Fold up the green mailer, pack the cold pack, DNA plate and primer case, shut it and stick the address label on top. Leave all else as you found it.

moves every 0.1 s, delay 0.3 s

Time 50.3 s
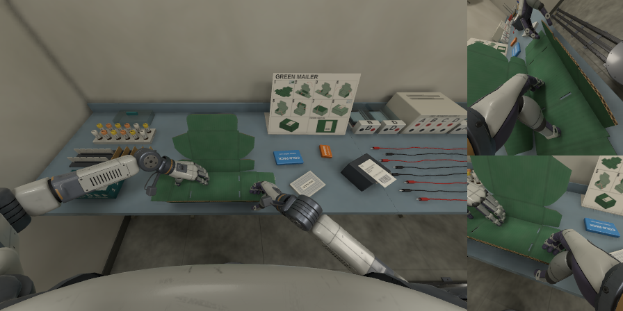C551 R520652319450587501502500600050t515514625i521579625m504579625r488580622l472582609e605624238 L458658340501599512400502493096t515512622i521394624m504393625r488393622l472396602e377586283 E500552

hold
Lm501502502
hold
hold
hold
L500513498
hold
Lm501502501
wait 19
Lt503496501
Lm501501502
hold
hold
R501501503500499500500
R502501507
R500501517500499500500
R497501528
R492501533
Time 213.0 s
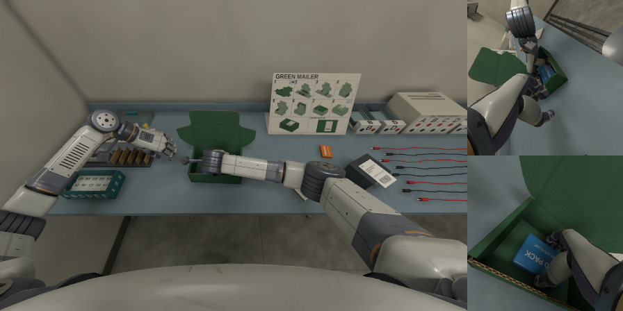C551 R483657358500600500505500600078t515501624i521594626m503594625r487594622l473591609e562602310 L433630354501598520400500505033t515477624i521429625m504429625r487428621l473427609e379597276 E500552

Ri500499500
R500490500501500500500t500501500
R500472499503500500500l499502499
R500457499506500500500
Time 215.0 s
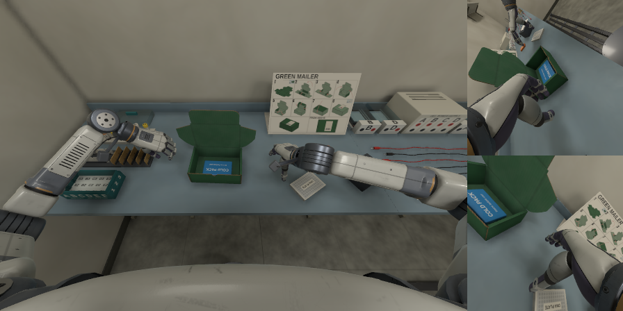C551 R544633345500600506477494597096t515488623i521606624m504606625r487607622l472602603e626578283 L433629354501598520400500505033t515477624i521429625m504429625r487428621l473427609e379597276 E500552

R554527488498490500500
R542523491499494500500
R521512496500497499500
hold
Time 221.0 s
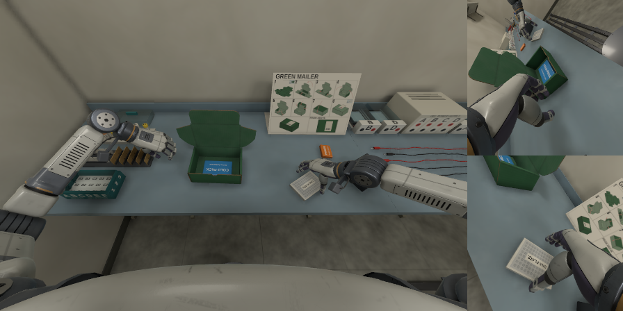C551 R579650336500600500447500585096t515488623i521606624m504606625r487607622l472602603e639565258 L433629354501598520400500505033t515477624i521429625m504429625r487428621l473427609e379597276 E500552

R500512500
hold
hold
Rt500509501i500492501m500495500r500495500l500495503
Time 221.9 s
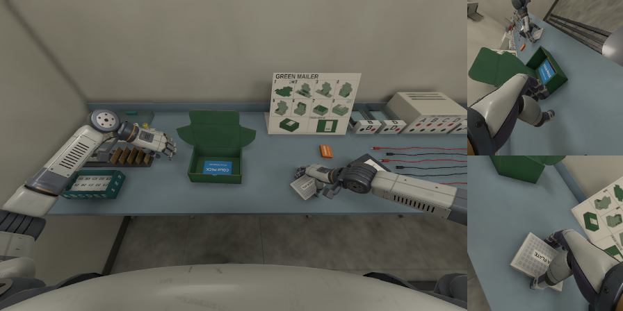C551 R579658336500600500447500585094t515493624i521601625m504604625r487604622l473599605e638569261 L433629354501598520400500505033t515477624i521429625m504429625r487428621l473427609e379597276 E500552

Rm500495500r500496500l499495501
Rm500495500r500496500l499497500
Rt500506501i500497501m499500500r500493500l499505498
Rt500514501i499494501m500499500l499509498
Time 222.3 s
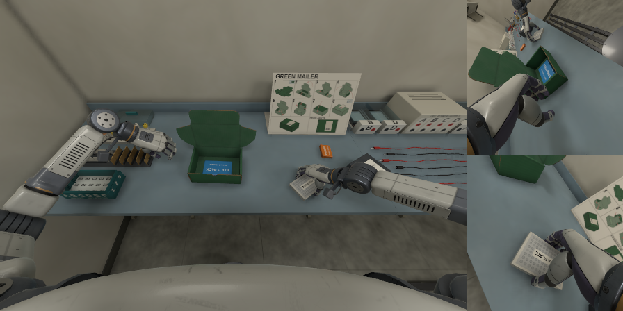C551 R579658336500600500447500585083t515498624i521596625m504598625r488599622l473590609e638569261 L433629354501598520400500505033t515477624i521429625m504429625r487428621l473427609e379597276 E500552

Rt500520501i499491501m500498500r500499500
Rt500522501i500490501m500496500r500498500
R500499500i500489501m500495500
R500491500t499519500
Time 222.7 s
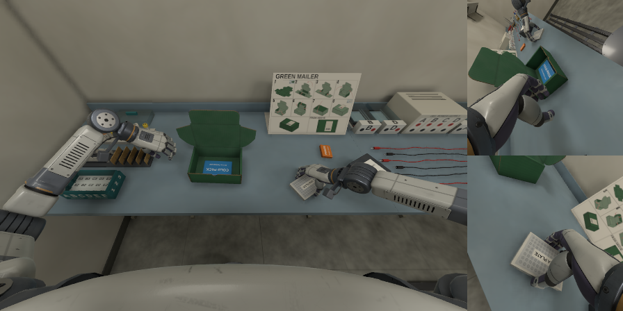C551 R579658336500600500447500585083t515497624i521595625m504595625r487594622l473585610e638569261 L433629354501598520400500505033t515477624i521429625m504429625r487428621l473427609e379597276 E500552

R500481500
R500476500
R500477499
R500485499
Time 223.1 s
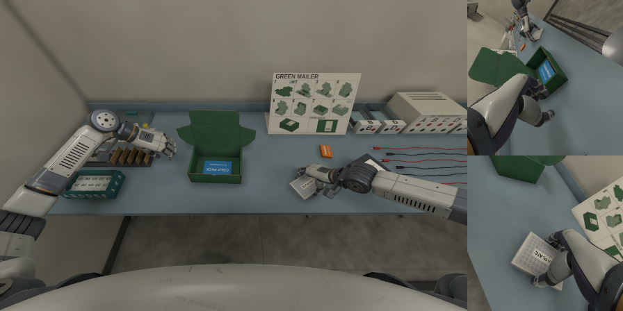C551 R579657336500600500447500585080t516500624i521595626m504596625r487595622l472592608e638569260 L433629354501598520400500505033t515477624i521429625m504429625r487428621l473427609e379597276 E500552

hold
R500500500
hold
hold
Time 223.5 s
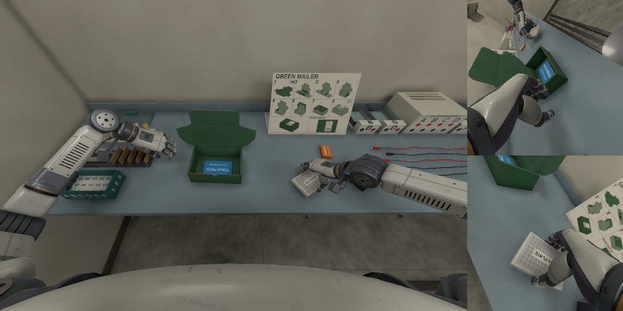C551 R579649336500600500447500585081t515500624i521595626m504596625r487595622l472592608e639565258 L433629354501598520400500505033t515477624i521429625m504429625r487428621l473427609e379597276 E500552

hold
R489477503500504501500
R476456507501509501500
R460458512502516500500
R447477515503522500500
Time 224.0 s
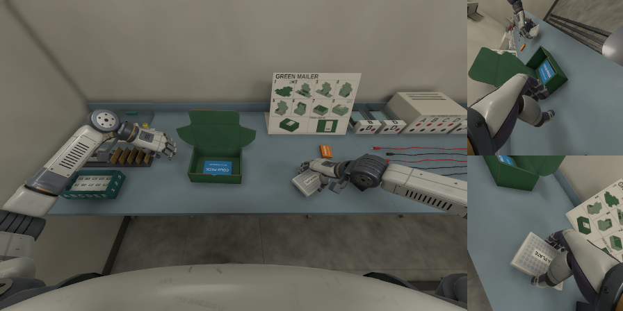C551 R579648336500600500447500585081t515500624i521595626m504596625r487595622l472592608e639565258 L433629354501598520400500505033t515477624i521429625m504429625r487428621l473427609e379597276 E500552

R439490518504526501500
R437497518505525502500
R436499515505521502500
R436500512504516501500e445538555
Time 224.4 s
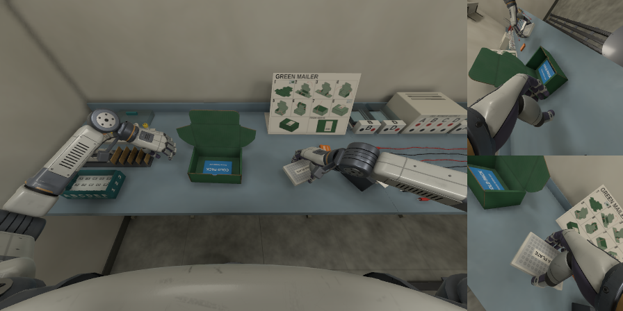C551 R568635340500600502462498592081t515500624i521595626m504596625r487595622l472592608e637569266 L433629354501598521400500505033t515477624i521429625m504429625r487428621l473427609e379597276 E500552

R435500511504511500500e440531550
R435501510504508500500e437526544
R436502510504505500500e437521536
R436501512503503500500e436516531
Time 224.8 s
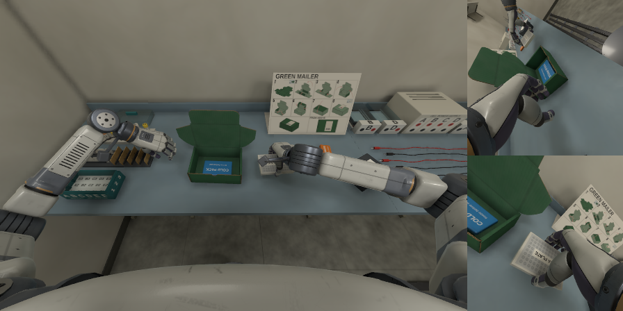C551 R538633347499600509496491600081t515500624i521595626m504596625r487595622l472592608e618586290 L433629354501598520400500505033t515477624i521429625m504429625r487428621l473427609e379597276 E500552

R435501514502501500500e435510526
R437502513e438506521
R446503509501500500500e448500516
R456506505e458498511
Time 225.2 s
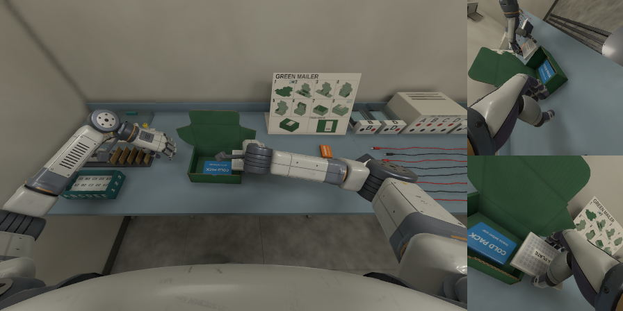C551 R512633353501599514505486599081t515500624i521595626m504596625r487595622l472592608e592595306 L433629354501598520400500505033t515477624i521429625m504429625r487428621l473427609e379597276 E500552

R469514504498500500500e470501505
R478524503494500500500e477506499
R489534503490500501500e486510496
R496536503489500501500e493510494
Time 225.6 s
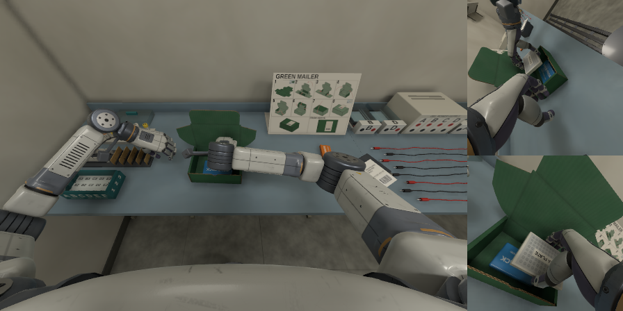C551 R491635357501599515505485599081t515500624i521595626m504596625r487595622l472592608e570596313 L433629354501598520400500505033t515477624i521429625m504429625r487428621l473427609e379597276 E500552

R500531502492500501500e497509494
R500522500e498507495
R500512499
Rt498519500m501495500
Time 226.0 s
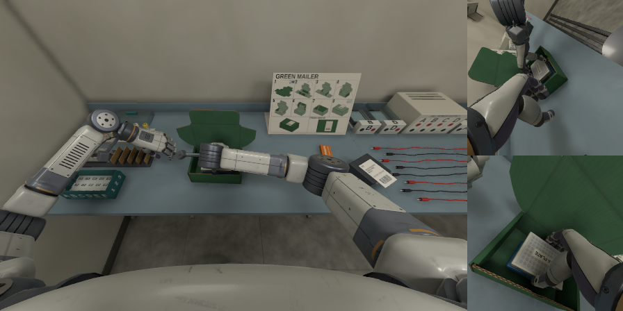C551 R483647358501600503505497600081t515500624i521595626m504596625r487595622l472592608e563599312 L433629354501598520400500505033t515477624i521429625m504429625r487428621l473427609e379597276 E500552

hold
hold
Rt500514501i500492501m500496500
Rt500505500i500497500m500499500r500499500
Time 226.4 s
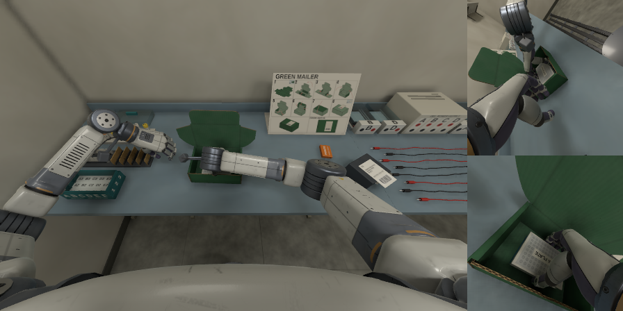C551 R483654358500600500505500600081t515500624i521595626m504596625r487595622l472592608e562601311 L433630354501598520400500505033t515477624i521429625m504429625r487428621l473427609e379597276 E500552

Rt500499500i500501500m500501500r500501500l500501500
Rt500497500i500503500m500503500r500503500l500503499
Rt500496500i500502501m500505500r500504500l500505498
Rt501493500i500504501m500506500r500506500l500509496
Rt501495500i500504500m500503500r500504500
Rt501498500
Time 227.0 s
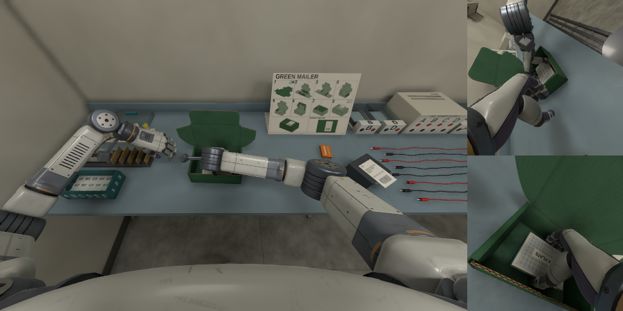C551 R483654358500600500505500600085t514497624i521597625m504597625r487597621l472593608e562601311 L433630354501598520400500505033t515477624i521429625m504429625r487428621l473427609e379597276 E500552

R500498500
R500485500502500500500
R500470499504500500500
R500462498507500500500
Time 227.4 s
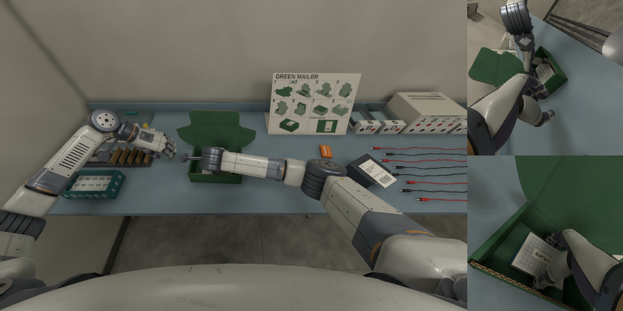C551 R483653358500600500505500600096t515491624i521602626m504602625r487602622l472601604e562601311 L433629354501598520400500505033t515477624i521429625m504429625r487428621l473427609e379597276 E500552

R503462496509500499500t500496499i500504499m500505500r500505500l500503498e507487508
R522468490507500499500e524489504
R543476484e543493497
R557487484500501500500m500501500e556495490
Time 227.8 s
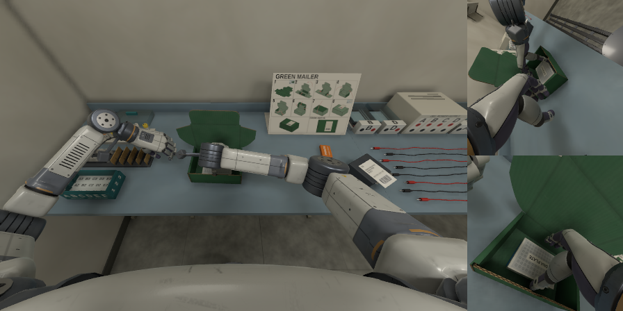C551 R483645358500600504505496600095t515492624i521602626m504602625r487602622l472601604e563599313 L433630354501598520400500505033t515477624i521429625m504429625r487428621l473427609e379597276 E500552

R562495487498501500500e559495484
R564500490498501500500e560493479
R563500492498501500500e560491474
R563500493498502500500e558488470
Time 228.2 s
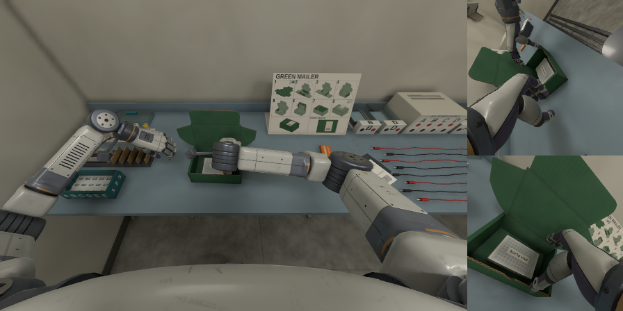C551 R497633353501599513506487599096t515488623i521604625m504606625r487607621l473601604e578595312 L433629354501598520400500505033t515477624i521429625m504429625r487428621l473427609e379597276 E500552

R563500495e555484467
R563501501498502500500e551480466
R562501510498502500500e544478466
R559501519498502500500e535478470
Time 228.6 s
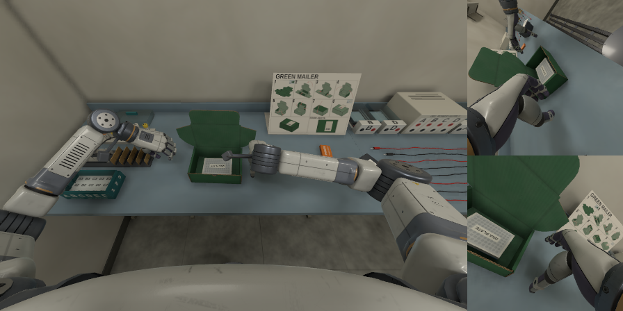C551 R520632349501599511507489599096t515488623i521604625m504606625r487607621l473601604e603591301 L433629354501598520400500505033t515477624i521429625m504429625r487428621l473427609e379597276 E500552

R558502525498502500500e528479474
R557502528498503500500
R557501529498503500500
R557502528498503500500
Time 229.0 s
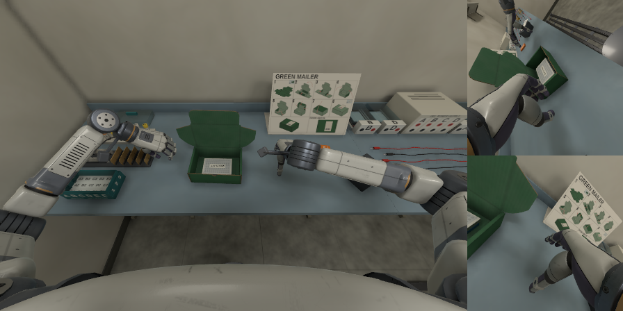C551 R549633352501600508510492599096t515488623i521604625m504606625r487607621l473601604e622583287 L433629354501598520400500505033t515477624i521429625m504429625r487428621l473427609e379597276 E500552

R557502528
R557503528499502500500
R557504528498503500500e504491497
R555510527498503500500e501494501
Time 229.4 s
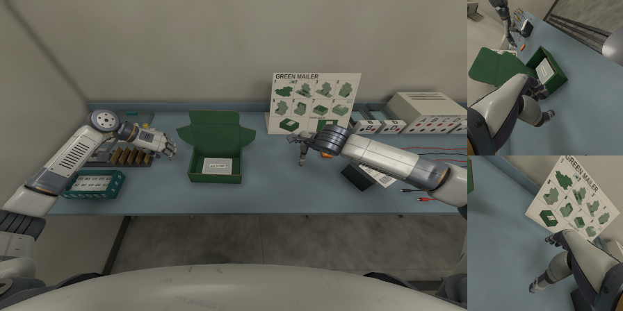C551 R570633362501600505513495599096t515488623i521604625m504606625r487607621l473601604e629576279 L433629354501598520400500505033t515477624i521429625m504429625r487428621l473427609e379597276 E500552

R554518526499502500500
R552525525499502500500
R548527523499502500500
R529518515
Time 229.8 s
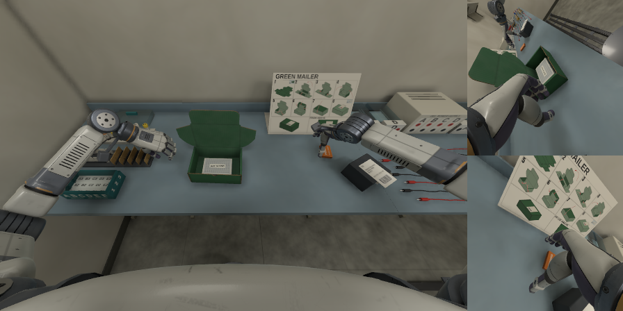C551 R594635373500600502517498599096t515488623i521604625m504606625r487607621l473601604e631573277 L433629354501598520400500505033t515477624i521429625m504429625r487428621l473427609e379597276 E500552

R511508505
hold
hold
hold
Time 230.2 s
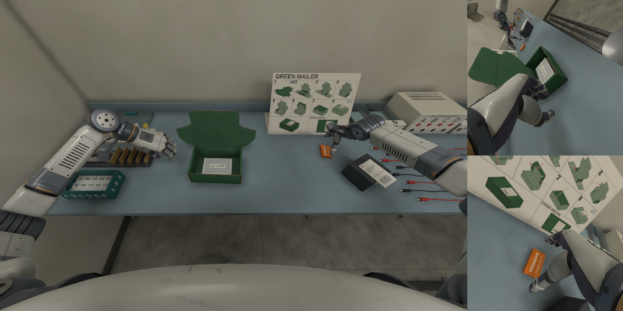C551 R615645382500600500519500598096t515488623i521604625m504607625r487607621l473601604e629576280 L433629354501598520400500505033t515477624i521429625m504429625r487428621l473427609e379597276 E500552

hold
hold
R499501500
R499501500
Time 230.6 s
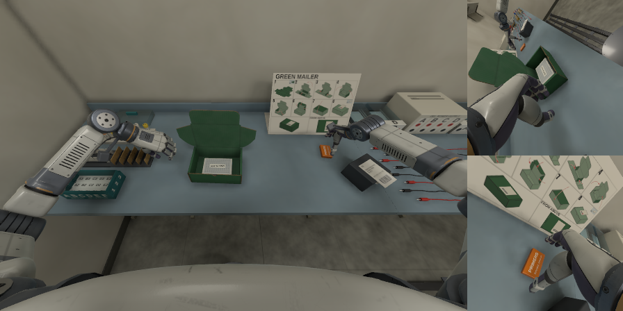C551 R616645383500600500519500598096t515488623i521604625m504606625r487607621l473601604e629576281 L433629354501598520400500505033t515477624i521429625m504429625r487428621l473427609e379597276 E500552

hold
hold
R500508501500499500500
R500516501500498500500
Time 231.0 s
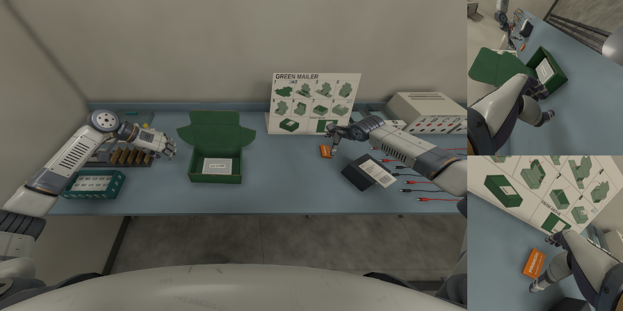C551 R615646383500600500519500598096t515488623i521604625m504606625r487607621l473601604e629576281 L433629354501598520400500505033t515477624i521429625m504429625r487428621l473427609e379597276 E500552

R500521500500498500500
R501520501500498500500
R501521500
R500519500500499500500
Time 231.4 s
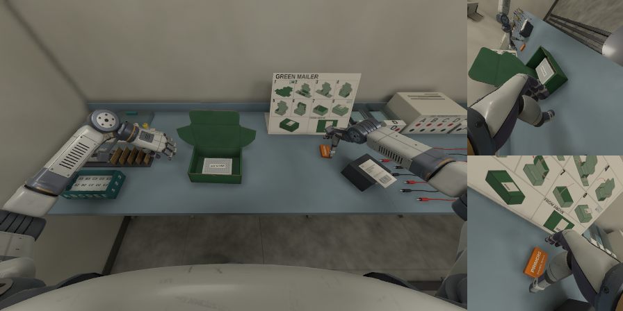C551 R615650383500600500518500598096t515488623i521604625m504606625r487607621l473601604e628577281 L433629354501598520400500505033t515477624i521429625m504429625r487428621l473427609e379597276 E500552

R500512500
R500504500
hold
Rt500505502i500495501m500495500r500495500l499495503
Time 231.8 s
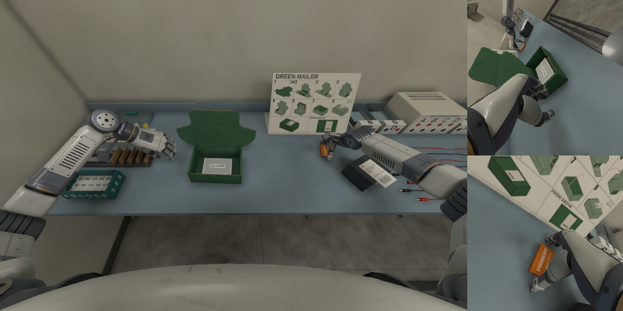C551 R615658383500600500516500599096t515488623i521604625m504606625r487607621l473601604e626581282 L433629354501598520400500505033t515477624i521429625m504429625r487428621l473427609e379597276 E500552

R500500500i500495501
Ri500497500m500495500r500495500l500495502
Rt500506501i500502499m500495500r500495500l500495502
Rt500505500m500495500r500495500l500495502
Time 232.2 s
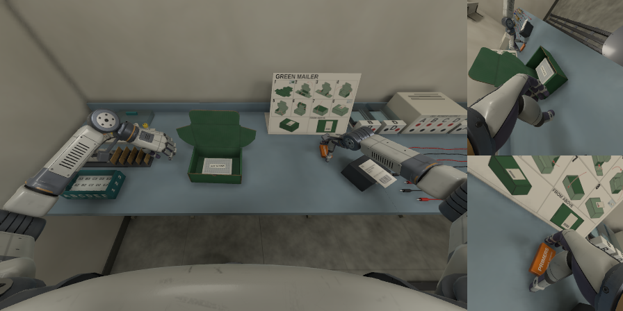C551 R615658383500600500516500599096t515490624i521600626m504604625r487604622l473598606e625581283 L433629354501598520400500505033t515477624i521429625m504429625r487428621l473427609e379597276 E500552

Rt500504500i500504498m500495500r500495500l499494501
Rt500503500i500508498m500495500r500495500
Rt500504500m500495500r500495500l500496500
Rt500504500m500495500r500495500l500495500
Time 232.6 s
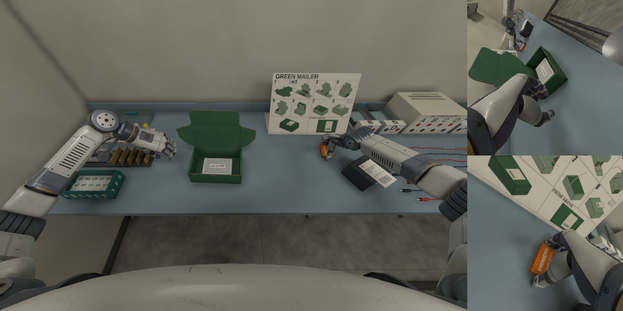C551 R615658383500600500516500599085t515497625i521596627m504598625r487598622l473590609e626581283 L433629354501598520400500505033t515477624i521429625m504429625r487428621l473427609e379597276 E500552

Rt500504500m500495500r500495500l500495500
Rt500503500m500495500r500495500l500495500
Rt500504500m500495500r500495500l500495500
Rt500501500m499500500r500502500l500502501
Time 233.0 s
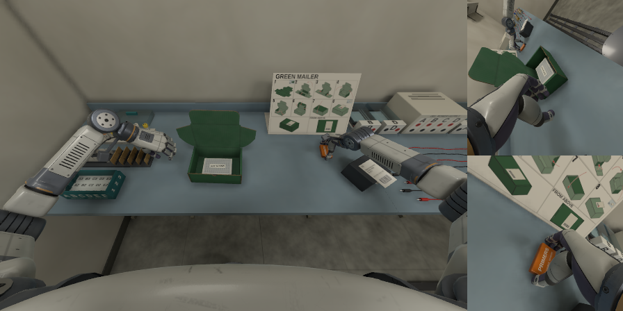C551 R615658383500600500516500599082t515501625i521603625m504593625r487593621l473584609e625581283 L433629354501598520400500505033t515477624i521429625m504429625r487428621l473427609e379597276 E500552

Rt500507500i500497501m500499500l500514499
Rt500513501i500494502m500498500
Rt500516500i500492502m500495500
R500498500t500513500r500499500
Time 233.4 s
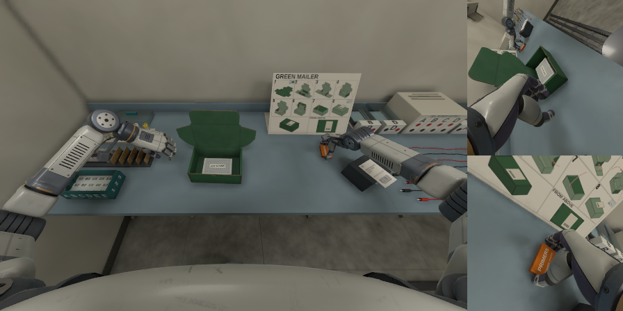C551 R615658383500600500516500599080t515502625i521603625m504590625r487590622l472581610e626581283 L433629354501598520400500505033t515477624i521429625m504429625r487428621l473427609e379597276 E500552

R500491500i500496501m501491500r500497500
R500481500t499512499m501489499r501496500l500499501
R500476500e506487498
R499477500i500497500
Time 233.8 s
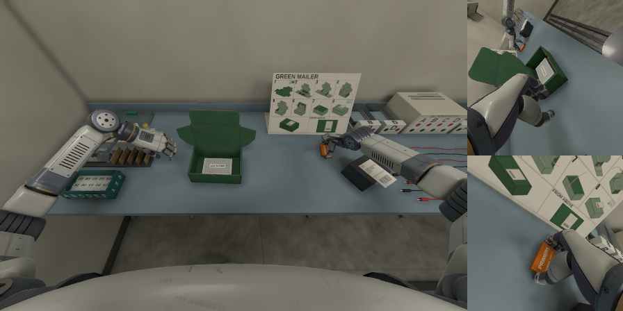C551 R615658383500600500516500599072t516507625i521596627m503592625r487592621l473593608e626581283 L433629354501598520400500505033t515477624i521429625m504429625r487428621l473427609e379597276 E500552

R500485500i500498500r500497500
hold
hold
hold
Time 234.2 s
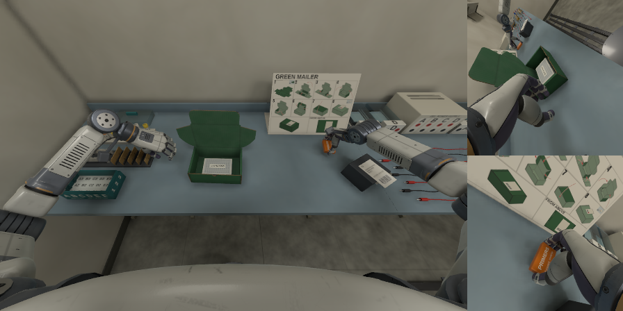C551 R615649383500600500516500599071t516506625i521594627m504591625r488591621l473590609e628577281 L433630354501598520400500505033t515477624i521429625m504429625r487428621l473427609e379597276 E500552

R485480492t498513499r500497500
R469461483501500500500
R457459476
R450472471501500500500
R446486470501500500500
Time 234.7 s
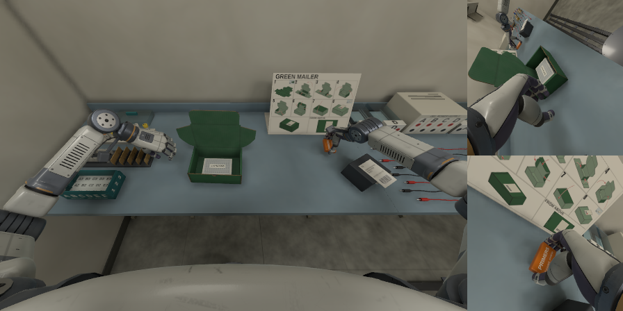C551 R615648383500600500516500599071t516506625i521594627m504591625r487591621l473590609e629576280 L433630354501598520400500505033t515477624i521429625m504429625r487428621l473427609e379597276 E500552

R444496469501500500500
R443501468501500500500e497506504
R442501468502500501500e493509509
R442500467t497514500e490511513
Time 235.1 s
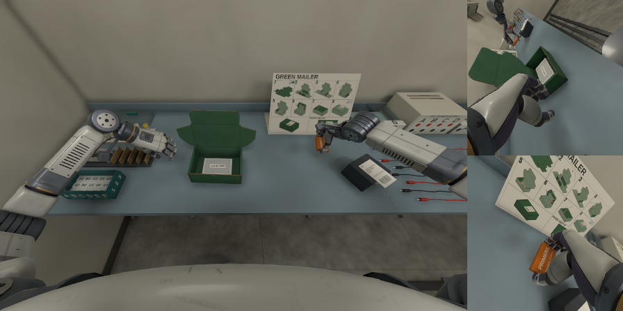C551 R594633372501600503516497599071t516506624i521594627m504591625r487591621l473590609e632573276 L433630354501598520400500505033t515477624i521429625m504429625r487428621l473427609e379597276 E500552

R442500468501500500500
R442501470501500500500
R440501473502499500500
R438501483503499500500e464523534
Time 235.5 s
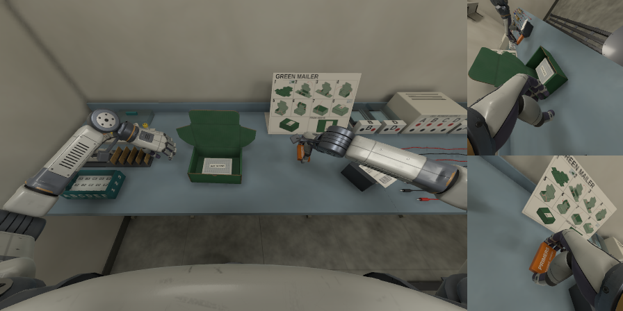C551 R573633360500600505516495599071t516506624i521594627m504591625r487591621l473590609e630576278 L433629354501598520400500505033t515477624i521429625m504429625r487428621l473427609e379597276 E500552

R436500494503500500500
R435500504503500500500
R434501508503500500500
R435501511503500500500e439515533
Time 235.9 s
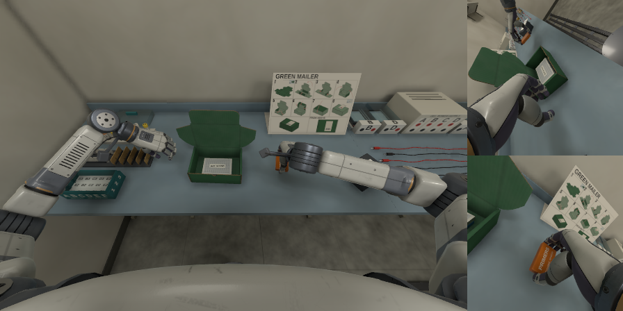C551 R545633348500600509516491598071t514506625i521594627m504591625r487591621l473590609e619585289 L433629354501598520400500505033t515477624i521429625m504429625r487428621l473427609e379597276 E500552

R435501512503500500500t499513499m501491499e437509530
R436501514503500500500e438506524
R438503513e439506518
R447503510e448503512
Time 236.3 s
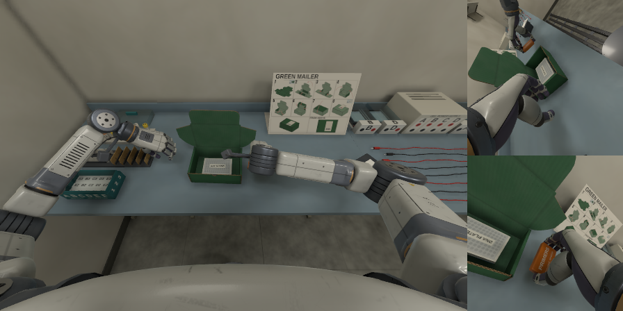C551 R518634351501599513516487598071t514506625i521594627m504591625r487591621l473590609e596594304 L433629354501598520400500505033t515477624i521429625m504429625r487428621l473427609e379597276 E500552

R458505506
R469512504498500500500
R477521503495500500500
R487525503491500501500
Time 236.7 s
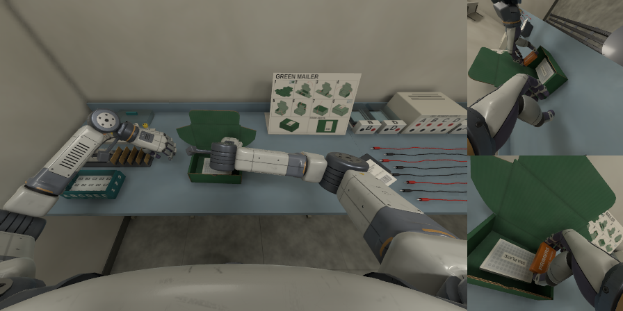C551 R493635357501599515516485598071t514506624i521594627m504591625r487591621l473590609e571596313 L433630354501598520400500505033t515477624i521429625m504429625r487428621l473427609e379597276 E500552

R495525503488499501500
R500523502491499501500t500513500
R501519501
R501512499e500502499
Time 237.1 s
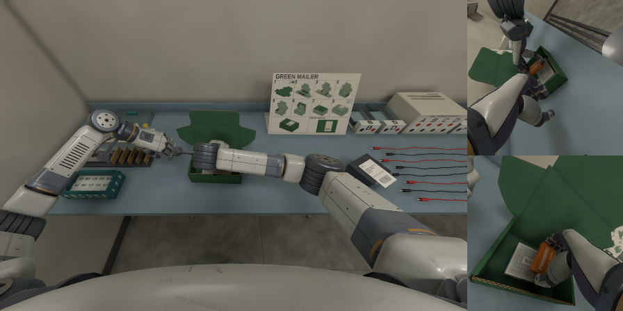C551 R483641358501599510516490598071t514506624i521594627m504591625r487591621l473590609e560599313 L433629354501598520400500505033t515477624i521429625m504429625r487428621l473427609e379597276 E500552

hold
R500500500
hold
hold
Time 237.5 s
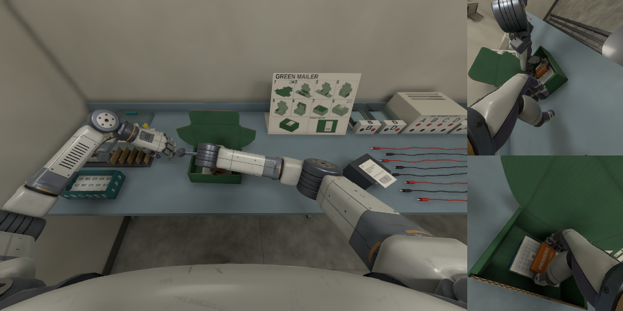C551 R482650358500600500515500599071t515506624i521594627m504591625r487591621l473590609e560601311 L433629354501598520400500505033t515477624i521429625m504429625r487428621l473427609e379597276 E500552

hold
hold
hold
R500499500
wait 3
Rt499507500m500495500r500498500l500501500
Rt500501500m500499500r500499500l500501500
Rt500498500i500502500m500502500r500502500l500502499
Rt500496500i500504499m500504500r500505500l500503499
Rt500489500i500506499m500508500r500507500l500508497
Ri500506499m500507500r500508500l499507497
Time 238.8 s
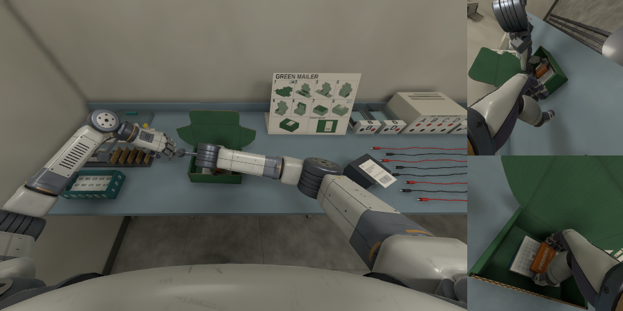C551 R483650358500600500515500599072t515505624i521594627m504591625r487591621l473591609e560600312 L433629354501598520400500505033t515477624i521429625m504429625r487428621l473427609e379597276 E500552

Rt500494500i500503499m500504500r500505500l499506497
Ri500499500r500502500
R500493500501500500500i500501499
R500480499503500500500
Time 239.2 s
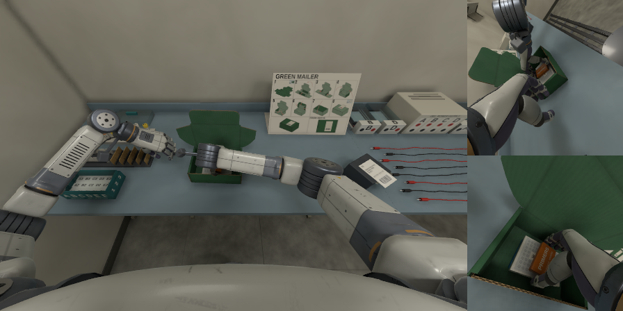C551 R483650358500600500515500599089t515495624i521600626m504598625r487598621l473596607e560600312 L433629354501598520400500505033t515477624i521429625m504429625r487428621l473427609e379597276 E500552

R500472499506501500500
R500472498509501499500
R501470488510500499500t500512500i500496499m500488500r500487500l499488503
R502463471509499499500e506491505
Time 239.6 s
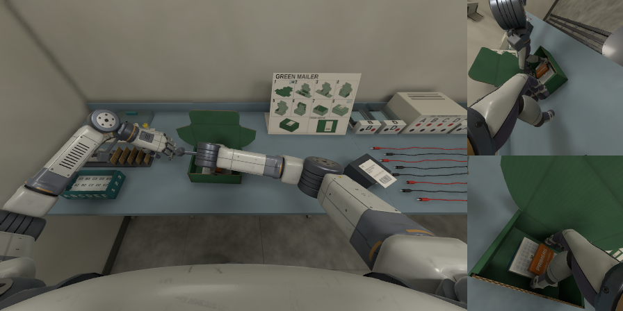C551 R483646358500600502515498599089t515494625i521596627m504599625r487600621l473596607e560600312 L433629354501598520400500505033t515477624i521429625m504429625r487428621l473427609e379597276 E500552

R504454463511498499500t500510500i500495499m500488500r500488500l500489502e505488507 L507501499
R505448466516497498500t500509500i500494499m500488500r500488500l500496500e501484509 L521503497499500500500
R505450476518497497500t500510500i500491499m500489500r500489500l500496500e498482510 L528505496
R503456488516497498500t500509500i500491500m500495500r500495500l500496500e496480510 L526505497499500500500
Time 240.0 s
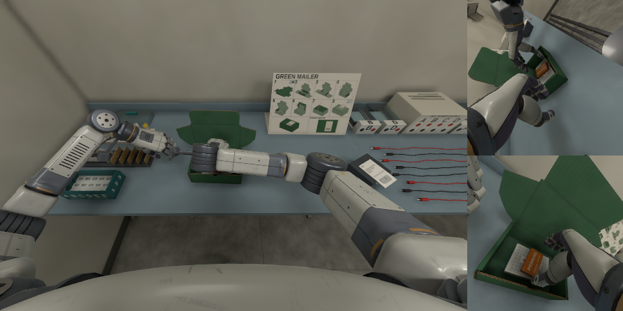C551 R483635355501599514516486598078t515500625i521594627m504593625r487593622l473590609e562597314 L433630354501598520400500505033t515477624i521429625m504429625r487428621l473427609e379597276 E500552

R500460496514498498500t500502500i500489500m500496500r500497500e496460517 L522504498499500500500
R499462503513498498500t500503500i500495500m500498500e496434523 L520506498499500500500
R499458517514498498500i500495500e500434519 L519513498499500500500
R498456531515498498500t500504500i500499500m500499500e503453510 L516518498
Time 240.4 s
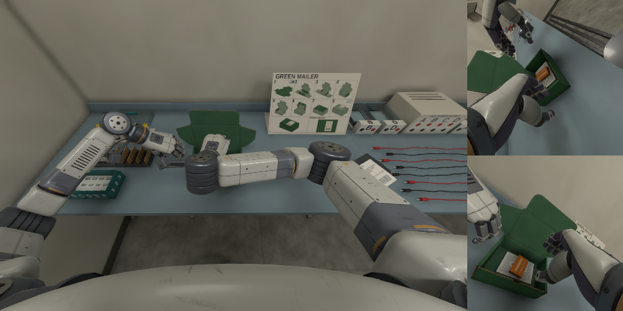C551 R484614344502593535511465593054t515513625i521585625m504579625r487578621l473581609e562589318 L441631353501598519400500505033t515477624i521429625m504429625r487428621l473427609e382599278 E500552

R497457541514498498500t500501500i500498500e507467505 L510513499
R497465547512498498500e509475503
R498483552509498499500e509487501 Le499499500
R499498549506499500500e508495500
